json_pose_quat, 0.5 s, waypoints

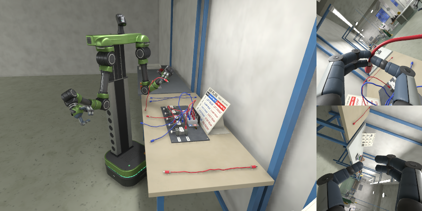R 403 -612 281, 97 18 -16, 8 42 91, 24, tips 0 -21 130, 12 20 130, -12 20 131. L 457 61 401, 54 -82 18, -38 -43 -82, 1, tips 0 11 129, 12 -5 131, -12 -9 130. Base. Camera 1358 -1120 804, -58 71 -40, 78 63 0
{"right": {"position": [0.403, -0.612, 0.281], "rotation": [0.505, 0.360, 0.673, 0.404], "gripper": 0.024, "thumb": [0.000, -0.021, 0.130], "index": [0.012, 0.020, 0.130], "middle": [-0.012, 0.020, 0.131]}, "left": {"position": [0.457, 0.061, 0.401], "rotation": [0.002, 0.354, -0.534, 0.768], "gripper": 0.001, "thumb": [0.000, 0.011, 0.129], "index": [0.012, -0.005, 0.131], "middle": [-0.012, -0.009, 0.130]}, "base": [0.000, 0.000, 0.000]}

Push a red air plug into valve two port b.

{"right": {"position": [0.403, -0.612, 0.282], "rotation": [0.506, 0.359, 0.673, 0.404], "thumb": [0.000, -0.022, 0.129], "middle": [-0.012, 0.020, 0.130]}, "left": {"position": [0.473, 0.087, 0.376], "rotation": [0.005, 0.414, -0.495, 0.764], "gripper": 0.000, "thumb": [0.000, 0.009, 0.127], "index": [0.012, -0.002, 0.130], "middle": [-0.012, -0.007, 0.130]}}
